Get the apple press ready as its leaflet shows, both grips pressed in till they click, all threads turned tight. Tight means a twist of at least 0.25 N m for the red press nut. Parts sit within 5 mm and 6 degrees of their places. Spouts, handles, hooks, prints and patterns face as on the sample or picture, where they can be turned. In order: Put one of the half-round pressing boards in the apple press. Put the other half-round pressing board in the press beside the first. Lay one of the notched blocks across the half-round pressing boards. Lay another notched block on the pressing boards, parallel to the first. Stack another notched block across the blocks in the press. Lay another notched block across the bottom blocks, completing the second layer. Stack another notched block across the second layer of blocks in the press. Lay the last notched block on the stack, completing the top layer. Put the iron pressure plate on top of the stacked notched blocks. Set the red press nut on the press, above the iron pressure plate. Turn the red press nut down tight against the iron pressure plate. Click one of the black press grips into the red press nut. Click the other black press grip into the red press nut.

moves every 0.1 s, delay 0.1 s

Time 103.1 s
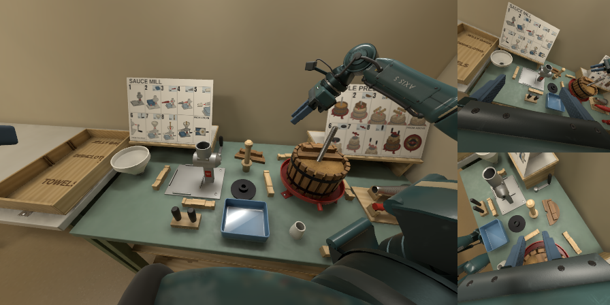C539 R553562370451585521537499593034e616538296 L424525287516552584598482493110e368542204 E476540

R453494474499510499500
R454495473499510500500e493494509
R455498471499510500500e491493511
R458500470499510499500e489492514
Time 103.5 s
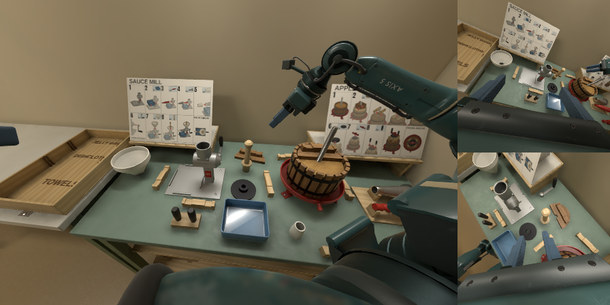C539 R533560359456586526550499586034e614538299 L424525287516552584598482493110e368543204 E476540

R462505470498508499500
R469508475499505500500
R479512482499503500500
R489512490
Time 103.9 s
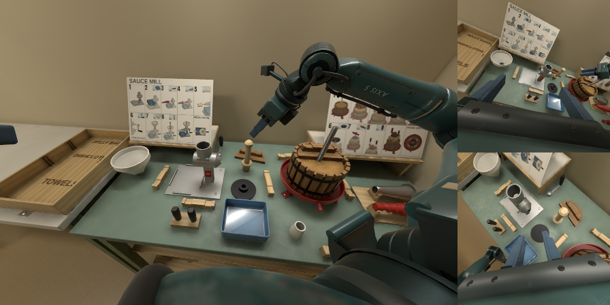C539 R519562347460587530559499581034e610534305 L424525287516552584598482493110e368542204 E476540

R496507496
hold
hold
R500500500 B500499498
B499497488
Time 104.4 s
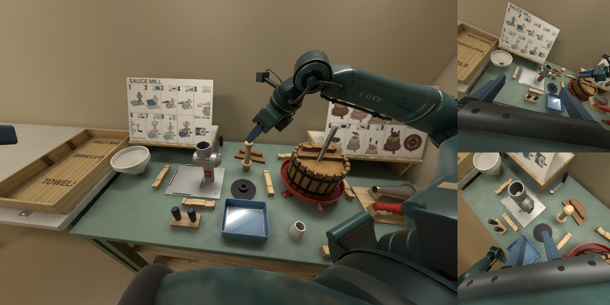C539 R517564346460587529559500581034e609535306 L424525287516552584598482493110e368542204 E476540

B498494473
B496491456
B495488444
B494485434
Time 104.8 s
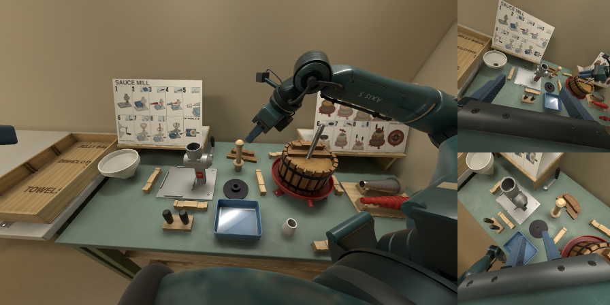C539 R517564346460587529559500581034e609535306 L424525287516552584598482493110e368542204 E476540

B494484430
B493484428
B493485430
B494486438
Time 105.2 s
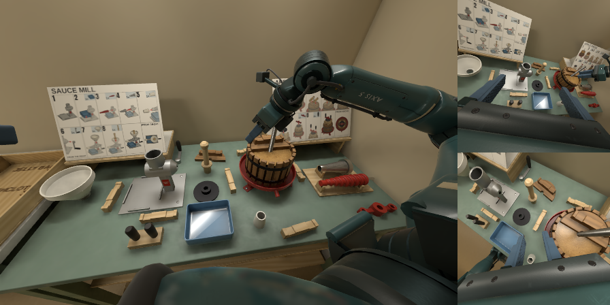C539 R517564346460587529559500581034e609535306 L424525287516552584598482493110e368542204 E476540

B496488449
B497492463
B498496479
B499498490
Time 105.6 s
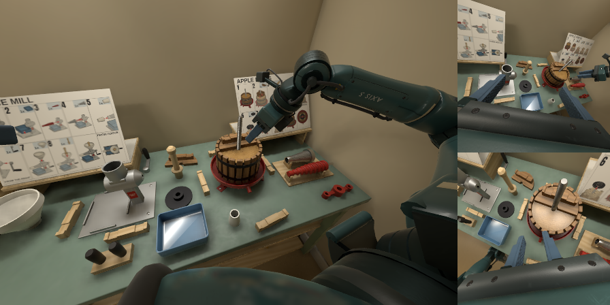C540 R517564346460587529559500581034e608535306 L424525287516552584598482493110e368542204 E476540

B501497487
B501493472
B501489455
B501486442
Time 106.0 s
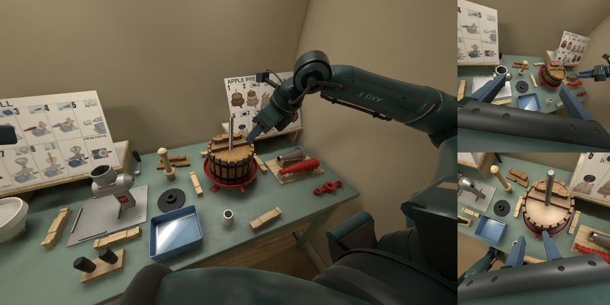C539 R517564346460587529559500581034e609535306 L424525287516552584598482493110e368542204 E476540

B501484433
B501482429
B500482428
B500483432
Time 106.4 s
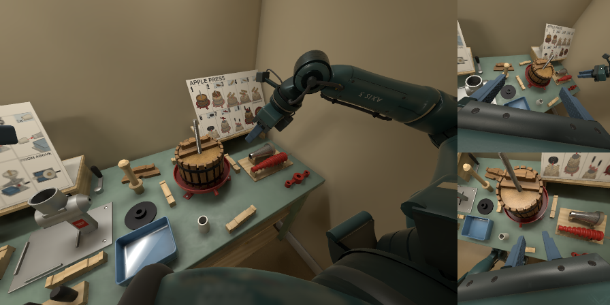C539 R517564346460587529559500581034e612535304 L424525287516552584598482492110e369542209 E476540

B500486440
B501489451
B501492465
B501496482
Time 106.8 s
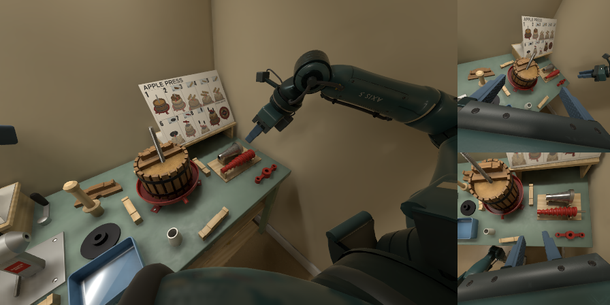C539 R517564346460587529559500581034e608535306 L424525287516552584598482493110e368542204 E476540

B501498491
B502497484
B504493468
B505489452
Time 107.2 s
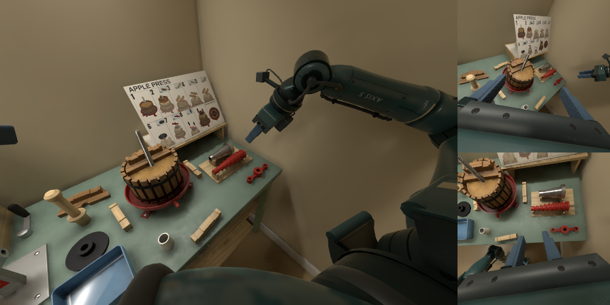C539 R517564346460587529559500581034e609535307 L424525287516552584598482493110e368542205 E476540

B507486440
B508485432
B508484428
B508485429
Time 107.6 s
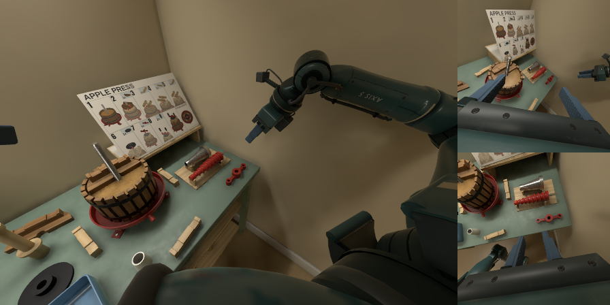C539 R517564346460587529559500581034e609535306 L424525287516552584598482492110e368542204 E476540

B508486434
B507488443
B505490454
B503493470
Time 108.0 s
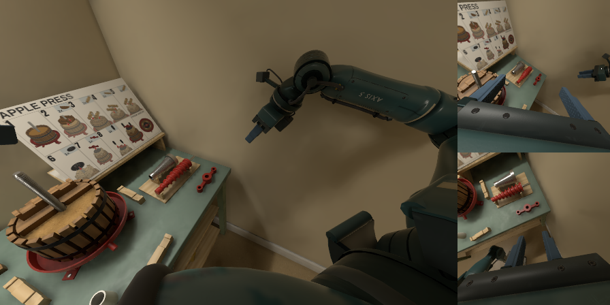C539 R517564346460587529559500581034e609535306 L424525287516552584598482493110e368542204 E476540

B501497487
hold
hold
hold
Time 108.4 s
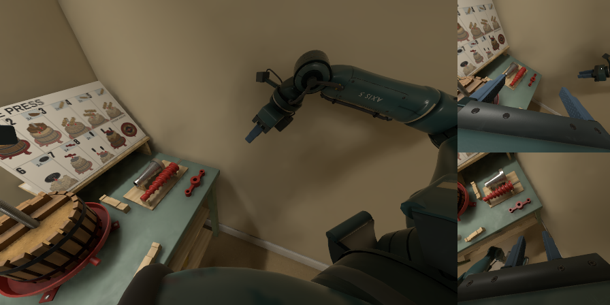C539 R517564346460587529559500581034e609535306 L424525287516552584598482493110e368542204 E476540

hold
E502500
E517500
E544500
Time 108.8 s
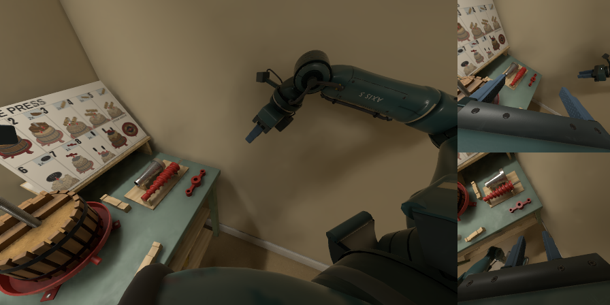C539 R517564345460587530560500580034e609535306 L424525287516552584598482492110e368542205 E476540

E572500
E587500
E579500
E552500
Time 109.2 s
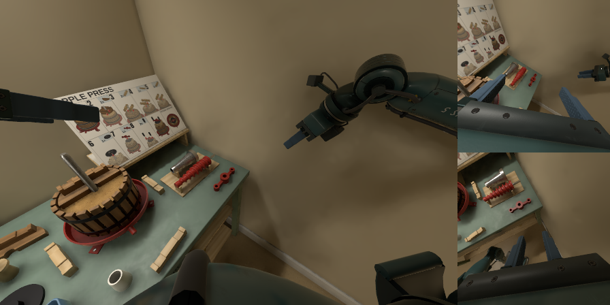C539 R549564336470587539580500561034e626535272 L444525306539552576592482465110e367542243 E492540

hold
hold
hold
hold
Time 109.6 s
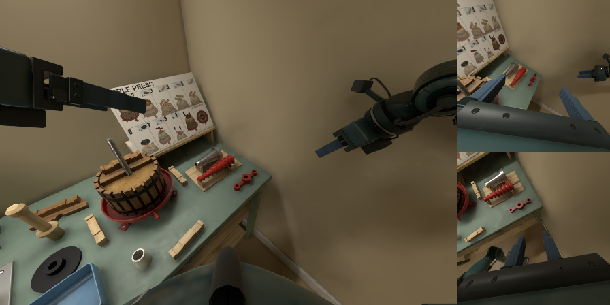C539 R563564328475587543587500550034e631535255 L454525313549552570587482453110e370542260 E500540

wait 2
L497490501500498500460
L492481502499495501460
L477484506498488502460
L462496510497481503500
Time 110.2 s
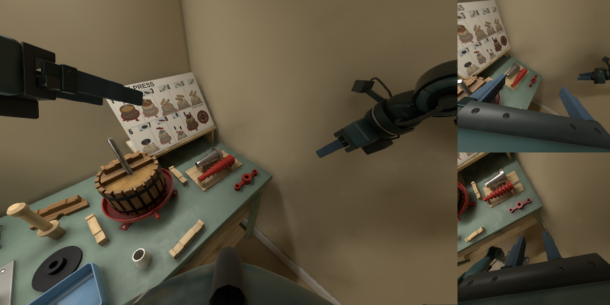C539 R563564328475587543587500550034e631535255 L453521313546552571588482456110e371541263 E500540

L453509511496474503500
L453519511495469503460
L456526510494467503460
L458528508494467502460
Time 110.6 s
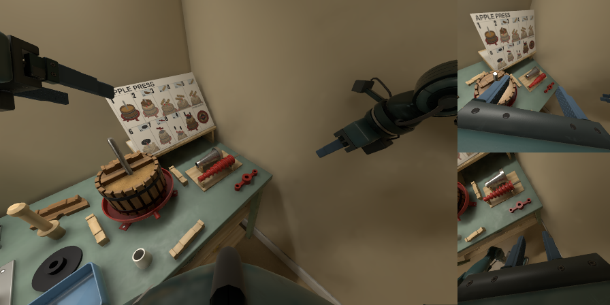C539 R563564328475587543587500550034e631535255 L438522317523557579597483484094e369539259 E500540

L458530507494467501466
L457533506494467501500
L457535505493467500500
L457537505493468499500
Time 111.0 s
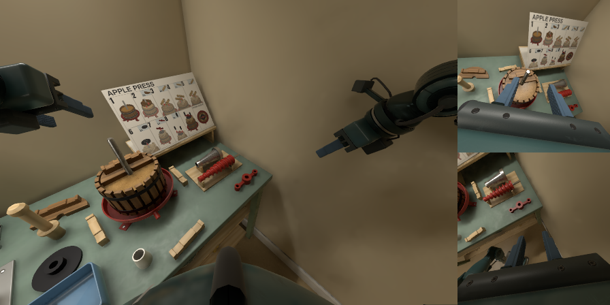C539 R563564328475587543587500550034e631535255 L417536321479565573592487538053e369540258 E500540

L457539505494468498500e498505495
L456540505494468498500e497500493
L456541504495468497500e498500494
L458542504495470496500e500503498
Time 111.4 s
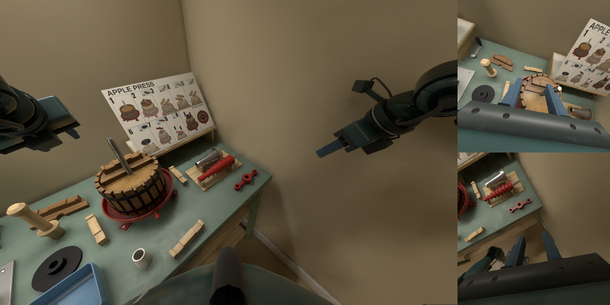C539 R563564328475587543587500550034e631535255 L399553323451572549563490577046e369542256 E500540

L459543504495471496500e501506501
L459542504496471496500
L460543505497472495500
L462543505498473495500
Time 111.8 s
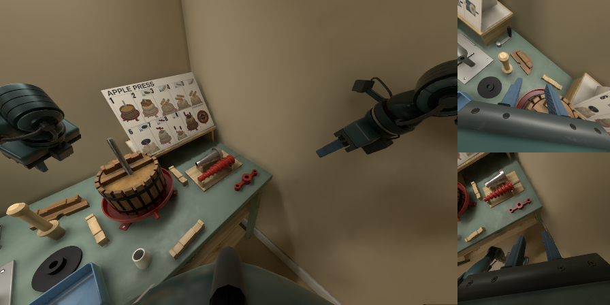C539 R563564328475587543587500550034e631535255 L381570324440578520524494597046e368544256 E500540

L463543505498473495500
L464543506499474495500
L464544506499475495500
L464543506500476495500
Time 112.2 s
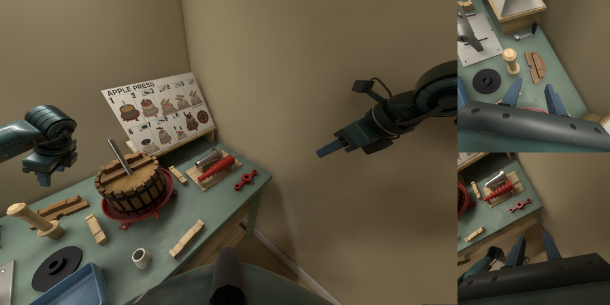C539 R563564328475587543587500550034e631535255 L367586326442582496489496599046e370549260 E500540

L465544507500478495500
L466544508501480495500
L468541509501485497500
L471537508501490498500
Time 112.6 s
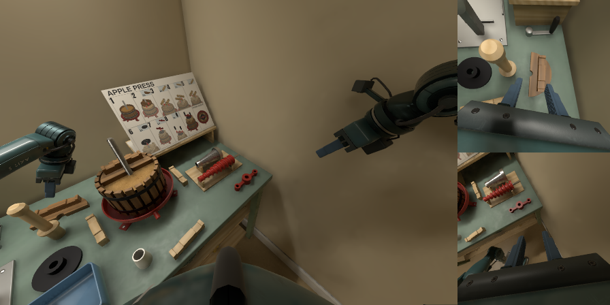C539 R563564328475587543587500550034e631535255 L350607328454585475452500588046e374555267 E500540

L479530507501495499500
L486522505
L494511504
hold
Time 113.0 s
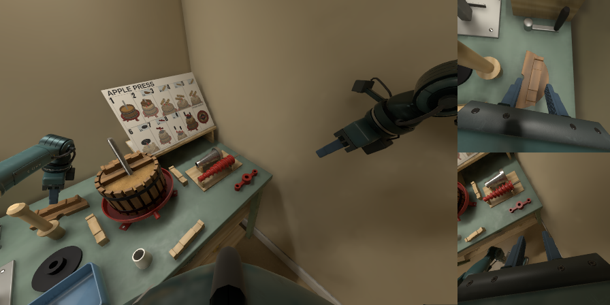C539 R563564328475587543587500550034e631535255 L340620330459586471443500582046e380560274 E500540

hold
hold
L499509500
L498518499500499500500
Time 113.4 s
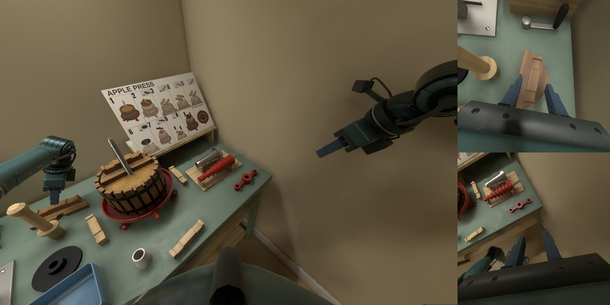C539 R563564328475587543587500550034e631535255 L340621331458586472444500583046e380560275 E500540

L497522498
L497521498
L498518498
L498515499
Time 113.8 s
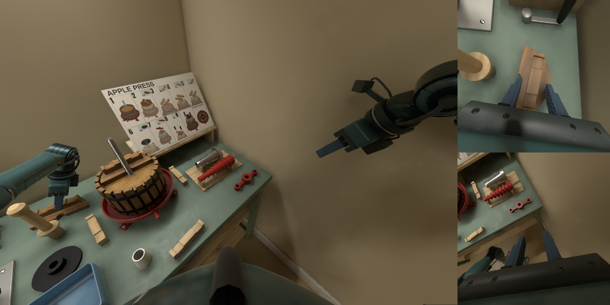C539 R563564328475587543587500550034e631535255 L338629330459586471443500582046e382563276 E500540

L499508500
hold
L500500500
L500500500500500500460
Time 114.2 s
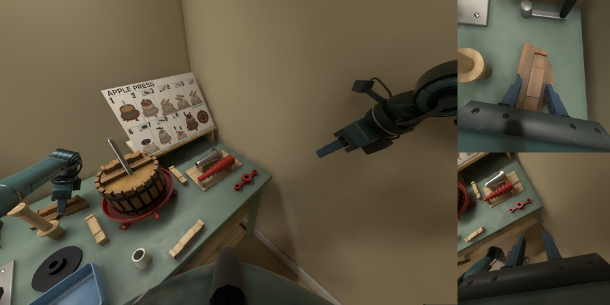C539 R563564328475587543587500550034e631535255 L338633330459586471443500582046e384565277 E500540

L500500500500500499460
L500500500500500499460
L500500500501500500463
hold
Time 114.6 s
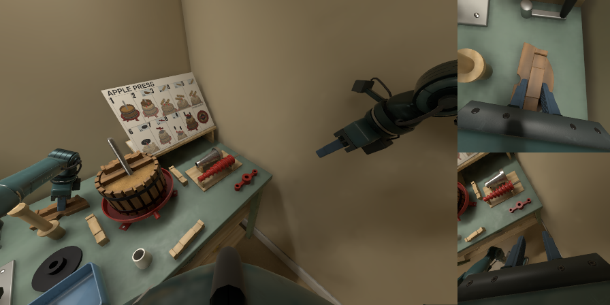C539 R563564328475587543587500550034e631535255 L338633330459587471443500582024e384565277 E500540

hold
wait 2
L500492500
L500482500
L500470500500501500500
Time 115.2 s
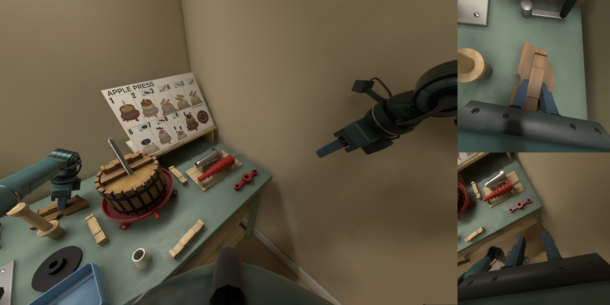C539 R563564328475587543587500550034e631535255 L338632330459587472443500582024e383564276 E500540

L501461501499504500500
L502453501499508500500
L504447502500512500500
L506444502500518500500
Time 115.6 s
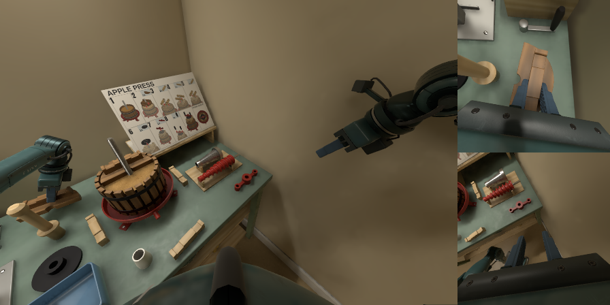C539 R563564328475587543587500550034e631535255 L338617330457587474448500585024e378558272 E500540

L508443503500522500500
L510444504500525500500
L513444505500528500500
L516445506500529500500
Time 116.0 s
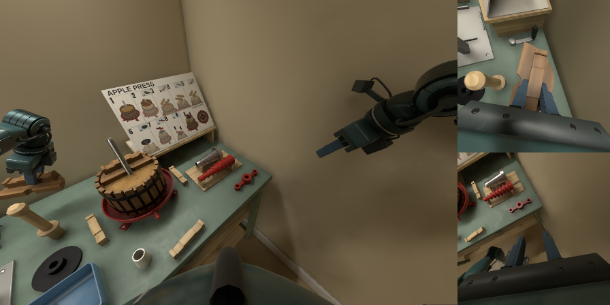C539 R563564328475587543587500550034e631535255 L341596331452587486472500596024e371549263 E500540

L519446506500529500500
L523447506500529501500
L527449506500529501500
L531450507500530500500
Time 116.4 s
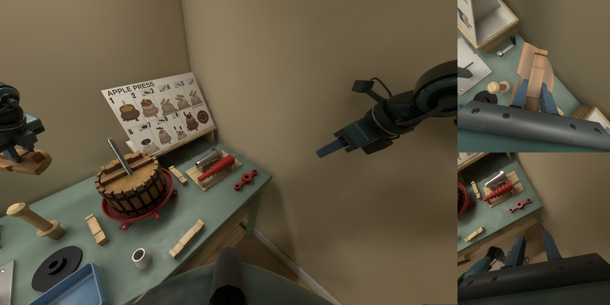C539 R563564328475587543587500550034e631535255 L350571334451587510519500598024e369544257 E500540

Re500501500 L534453507499529500500e500488502
L538456508500530500500
L541459507500529500500
L546463507500529500500
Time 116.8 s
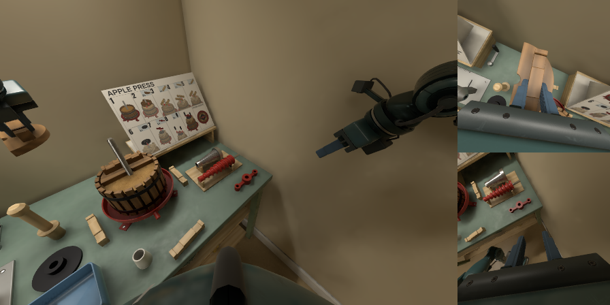C539 R563564328475587543587500550034e631535255 L364551337460587529559500581024e369539257 E500540

L550467507500530500500
L555474507500530500500
L556481506500529500500
L559490506500529500500
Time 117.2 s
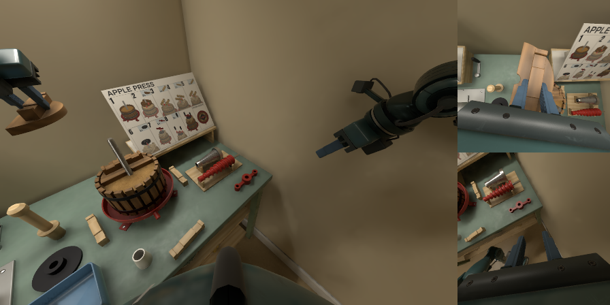C539 R563564328475587543587500550034e631535255 L384537340476587544587500549024e371536263 E500540

L560499505500529500500
L559509503500529499500
L556517501500529499500
L552528499500530499500
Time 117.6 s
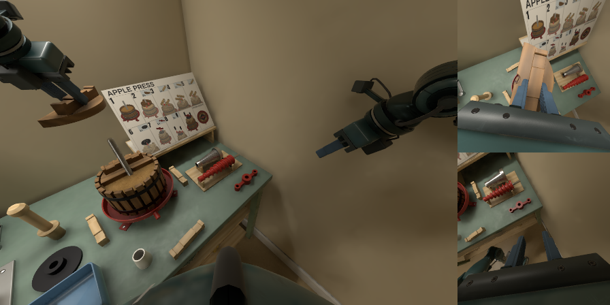C539 R563564328475587543587500550034e631535255 L409536342496587550600500508024e374536270 E500540

L546537496500529500500
L535545493499529500500e494515489
L524551490499529499500e489515478
L510554487500527499500
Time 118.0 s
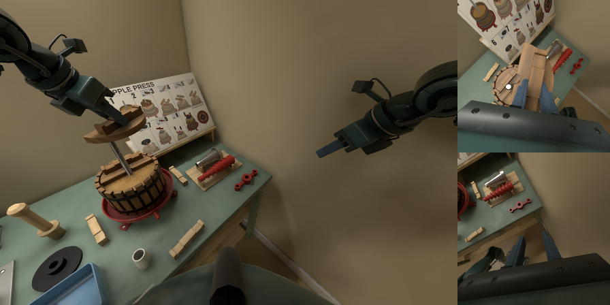C539 R563564328475587543587500550034e631535255 L429550340517587547594500465024e374542270 E500540

L498553484500524499500
L488547484500518500500
L483539485500513500500
L482528488500508500500
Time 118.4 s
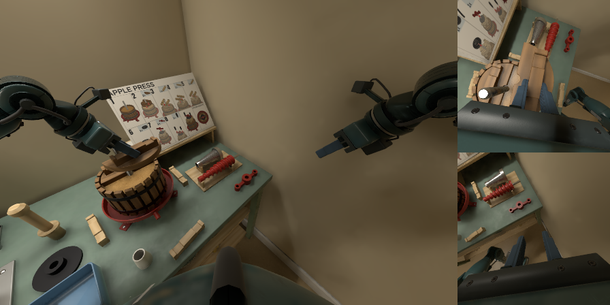C539 R563565328475587543587500550034e631535255 L430572335533587538576500435024e369547256 E500540

L483521491500504500500
L485516493500502500500
L488512494
L492507496
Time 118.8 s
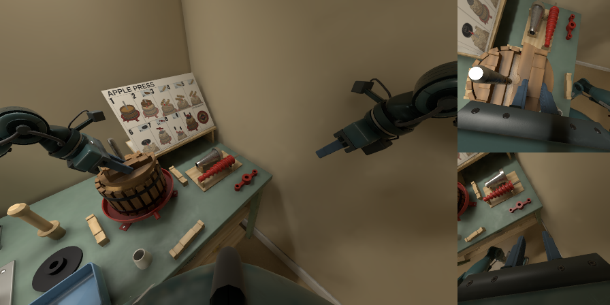C539 R563565328475587543587500550034e631535255 L423582331536587535571500429024e366545247 E500540

hold
hold
hold
L498501504
L496503507
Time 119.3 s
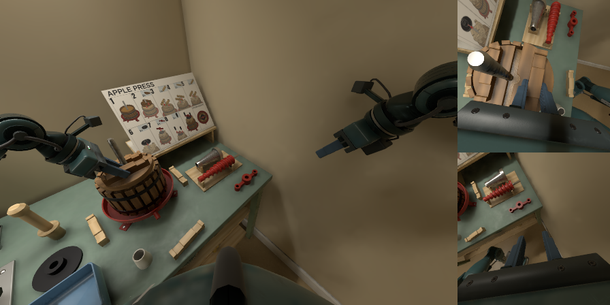C539 R563565328475587543587500550034e631535255 L421584330536587535570500429024e366544245 E500540

L495504509
L494504509501499500500
L496505507
L497506504
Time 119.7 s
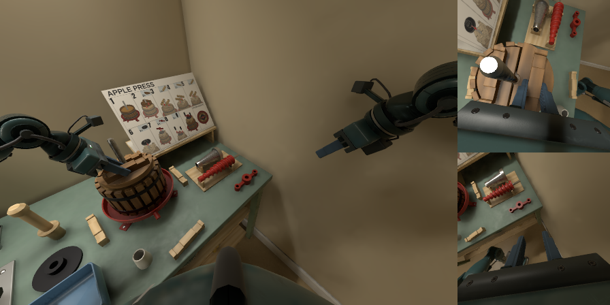C539 R563565328475587543587500550034e631535255 L419586333536587535571500429024e366545246 E500540

L499508502
L500511500
L500512499
L500511499
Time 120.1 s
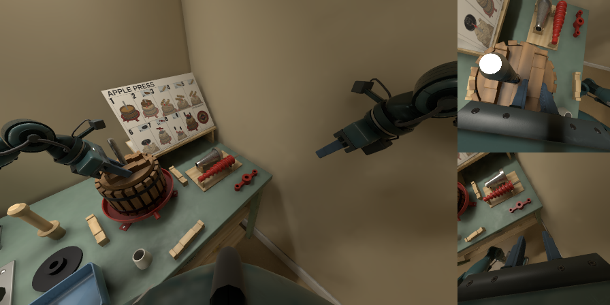C539 R563565328475587543587500550034e631535255 L418590334535586536571500430024e366546247 E500540

L500510500
L500507500
L500504500
hold
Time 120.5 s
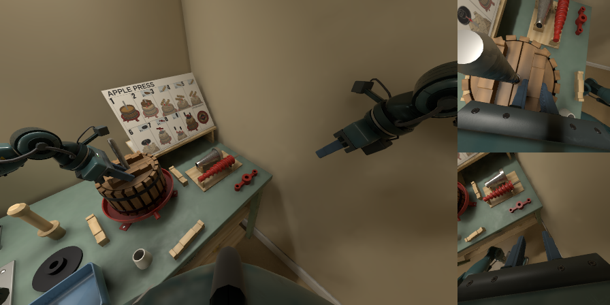C539 R563565328475587543587500550034e631535255 L418594334535587536571501430024e366546247 E500540

hold
L500500500500500500500
hold
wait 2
L500500500500500500510
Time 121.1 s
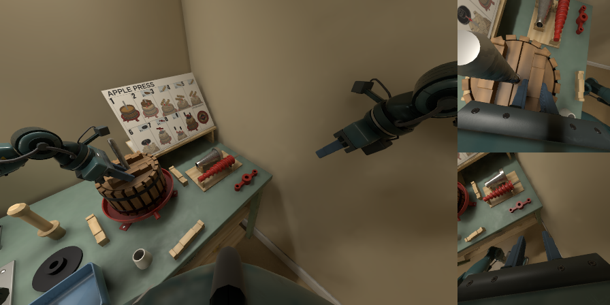C539 R563565328475587543587500550034e631535255 L418594334535587536571501430024e366546247 E500540

L500500500500500500507
hold
hold
hold
L498495498
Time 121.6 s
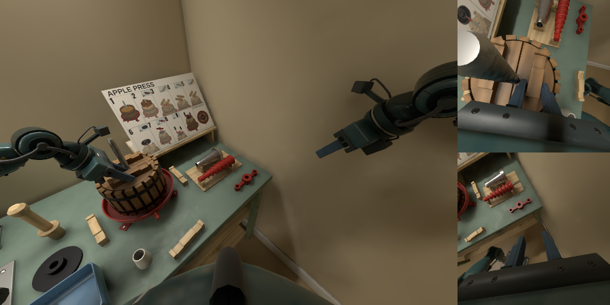C539 R563565328475587543587500550034e631535255 L418594334535587536571501430031e366546247 E500540

L495488495500500499500
L493482493
L493481493500500500500
L487482492
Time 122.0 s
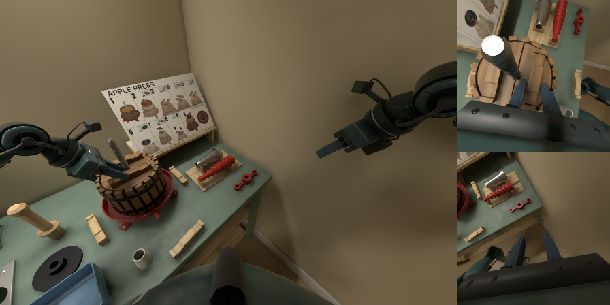C539 R563565328475587543587500550034e631535255 L416588332535586536571500430031e366544245 E500540

L478483491500499500517
L465487492500499501500
L455493493500498502500
L447500498500498502500
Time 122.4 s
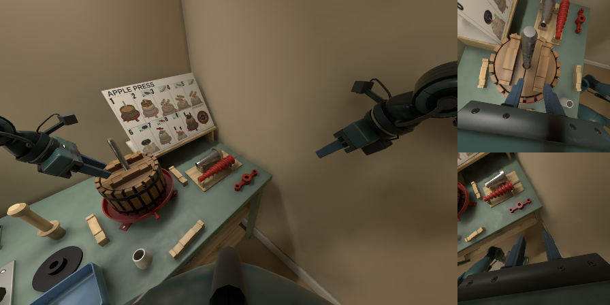C539 R563565328475587543587500550034e631535255 L405582328534587536572501430044e365540238 E500540

L445506504500497502500
L446513513500497503500
L451518521500497503500
L458524530500497503500
